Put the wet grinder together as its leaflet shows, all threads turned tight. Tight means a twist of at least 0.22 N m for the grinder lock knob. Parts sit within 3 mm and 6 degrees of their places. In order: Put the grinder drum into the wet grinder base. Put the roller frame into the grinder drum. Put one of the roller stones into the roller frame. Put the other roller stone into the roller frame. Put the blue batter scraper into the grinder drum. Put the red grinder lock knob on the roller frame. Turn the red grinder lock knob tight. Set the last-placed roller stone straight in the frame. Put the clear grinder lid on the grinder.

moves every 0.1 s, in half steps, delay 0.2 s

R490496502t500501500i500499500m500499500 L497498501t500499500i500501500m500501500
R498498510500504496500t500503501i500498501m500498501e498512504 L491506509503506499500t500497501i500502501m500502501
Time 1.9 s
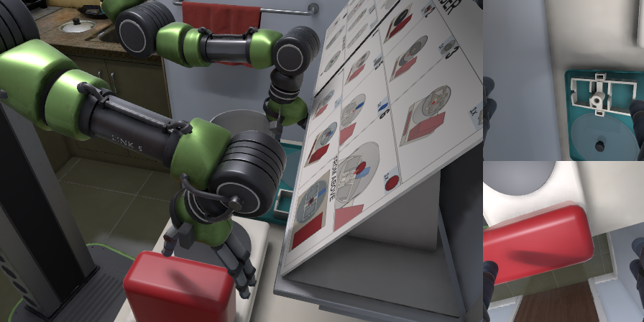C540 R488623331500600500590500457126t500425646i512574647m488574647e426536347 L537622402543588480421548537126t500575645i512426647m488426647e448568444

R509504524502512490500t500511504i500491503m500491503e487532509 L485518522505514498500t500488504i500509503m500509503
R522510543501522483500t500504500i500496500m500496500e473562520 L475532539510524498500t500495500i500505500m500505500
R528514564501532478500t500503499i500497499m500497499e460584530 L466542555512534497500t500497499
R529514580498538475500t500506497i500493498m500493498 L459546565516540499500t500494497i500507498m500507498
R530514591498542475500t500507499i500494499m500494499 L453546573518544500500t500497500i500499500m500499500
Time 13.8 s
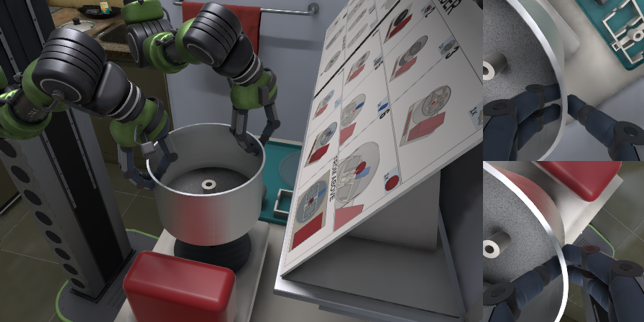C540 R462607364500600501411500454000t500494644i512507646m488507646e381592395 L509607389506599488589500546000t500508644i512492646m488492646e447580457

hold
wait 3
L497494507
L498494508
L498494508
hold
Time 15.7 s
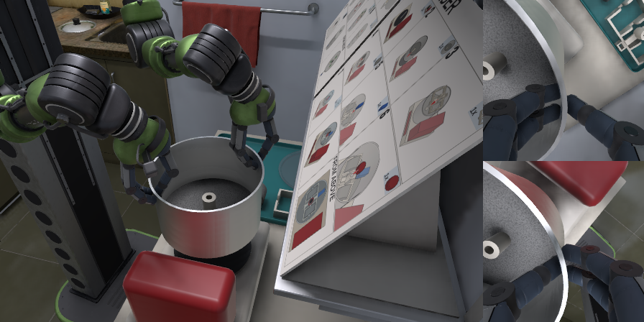C540 R462616364500600501411500454000t500494644i512506646m488507646e376592397 L509617389506599488589500546000t500508644i512492646m488492646e445582460

R496550505 L498548504
R496528505 L498528504
hold
R496498503
hold
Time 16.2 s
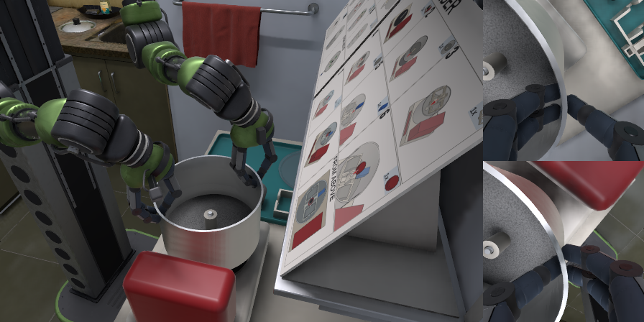C540 R462628364500600501411500454000t500494644i512506646m488507646e374591399 L509628389506599488589500546000t500508644i512492646m488492646e444583461

hold
hold
R496496503 L498498504
R496510503e503518499 L498512504e501516498
R496528503e503536499 L497528505e501534498
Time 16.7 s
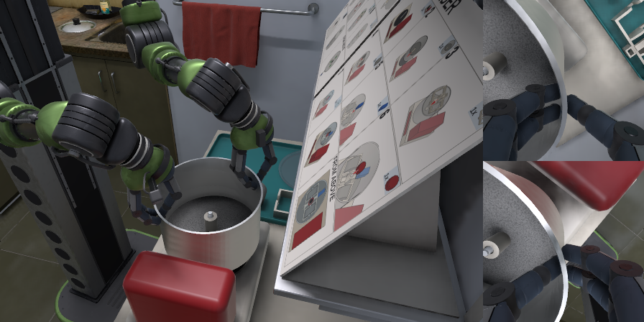C540 R462629364500600501411500454000t500494644i512506646m488507646e373591399 L509629389506599488589500546000t500508644i512492646m488492646e444583461

R496544503e503550499 L497544505e501550498
R496548503e504556497 L498548504e501554498
R496540503e504554497 L498540504e502552496
R496524503e503538499 L498524504e502536496
hold
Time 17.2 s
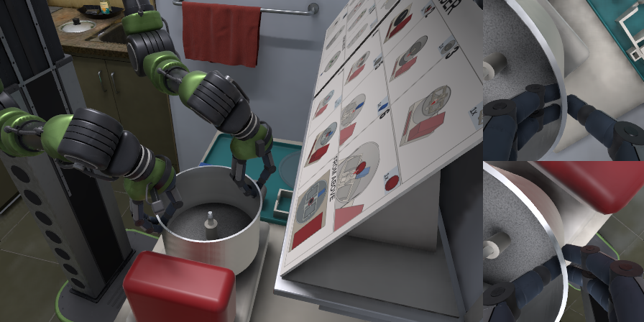C540 R462637364500600500411500454000t500494644i512506646m488507646e373600399 L509637389506599488589500546000t500508644i512492646m488492646e444592461

hold
hold
R498496504t500523487i500481490m500480490 L498496504t500478488i500522488m500520490
R498502504t500510495i500492496m500491496 L498502504t500490496i500510496m500509497
Rt500499500i500501500m500501500 Lt500501500i500499500m500499500
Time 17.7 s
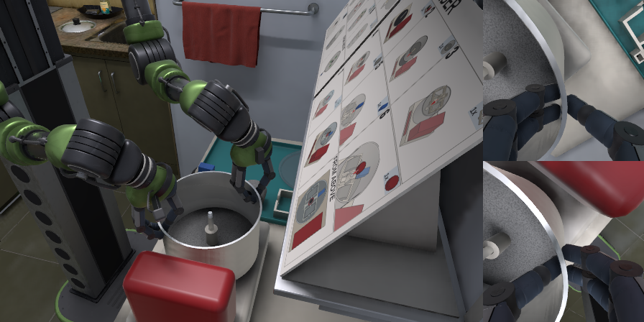C540 R462639364500600500411501454000t500493644i512506646m488507646e374602399 L509639389506599488589500546000t500508644i512492646m488492646e445594461

Rt500498500i500502500m500502500 Lt500502500i500498500m500498500
Rt500497500i500503500m500503500 L500502504t500503500i500497500m500497500
R499500502t500497500i500504500m500504500 Lt500503500i500497500m500496500
Rt500489500i500510500m500510500 Lt500510500i500490500m500490500
R497496501t500495500i500504500m500504500 L497494501t500504500i500495500m500496500
R497490501t500491500i500508500m500508500 L497472501t500508500i500491500m500492500
